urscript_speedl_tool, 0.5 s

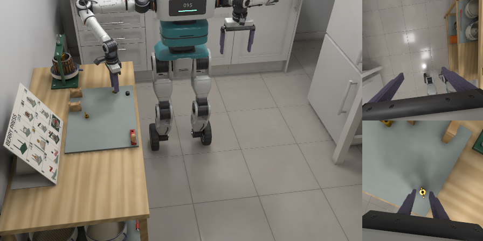R -346 1306 1768, 0 100 0, -44 0 90, 44. L 284 1020 1702, 0 100 0, -99 0 -16, 128. Base. Camera 1354, 1 66 75, 100 -1 0

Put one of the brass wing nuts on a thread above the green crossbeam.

speedl(in_tool([0.000, 0.001, 0.037, 0.00, 0.00, 0.00]), a=5) # right
rq_move(168) # right
speedl(in_tool([0.000, 0.000, 0.000, 0.00, 0.00, 0.00]), a=5) # left
rq_move(0) # left
set_base([-0.001, 0.000, 0.000])
